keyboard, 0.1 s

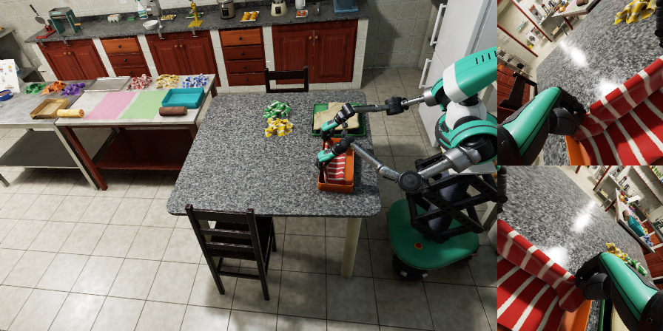R 307 1223 1478, 2 100 0, -98 1 19, 0, tips 17 52 120, 22 60 127, 4 55 124, -13 51 122, -27 53 109. L 251 1225 1262, 0 100 0, 96 0 -29, 0, tips 14 -50 120, 21 -59 126, 2 -58 126, -13 -51 121, -27 -53 109. Base. Camera 2109, -9 68 73, 99 13 0

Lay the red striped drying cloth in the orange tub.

R> a2 f5 L> a2 f4 w1
